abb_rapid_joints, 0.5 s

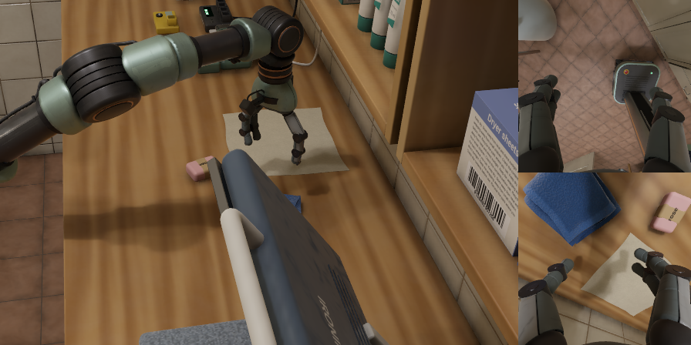R joints -24 135 61 -40 86 76, 486 -594 97, 1 -1 -100, 11 99 -1, 86, tips 0 -54 146, 12 50 147, -12 48 146. L joints 14 125 138 -55 76 -51, 313 326 19, 0 0 -100, 0 -100 0, 126, tips 0 75 145, 12 -74 147, -12 -74 147. Torso joints 480. Camera -523 -1192 917, 68 42 -60, 55 -84 3
T_ROB_R: MoveAbsJ [-24.5,135.2,60.8,-40.5,86.4,76.2], vmax, fine, tool0;
T_ROB_R: g_MoveTo 86.2;
T_ROB_R: Set_thumb [0.0,-54.3,145.7];
T_ROB_R: Set_index [11.5,49.9,146.8];
T_ROB_R: Set_middle [-11.5,48.2,146.5];
T_ROB_L: MoveAbsJ [13.9,125.0,137.6,-55.2,75.7,-51.3], vmax, fine, tool0;
T_ROB_L: g_MoveTo 126.1;
T_ROB_L: Set_thumb [0.0,75.2,145.4];
T_ROB_L: Set_index [11.5,-74.1,146.5];
T_ROB_L: Set_middle [-11.5,-74.1,146.5];
Set_torso [480.3];

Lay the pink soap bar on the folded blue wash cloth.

T_ROB_R: MoveAbsJ [-11.3,135.6,87.2,-44.3,80.6,112.6], vmax, fine, tool0;
T_ROB_R: g_MoveTo 72.2;
T_ROB_R: Set_thumb [0.0,-48.1,145.7];
T_ROB_R: Set_index [11.5,39.4,146.8];
T_ROB_R: Set_middle [-11.5,38.4,146.5];
T_ROB_L: MoveAbsJ [13.8,125.1,137.6,-55.1,75.5,-51.4], vmax, fine, tool0;
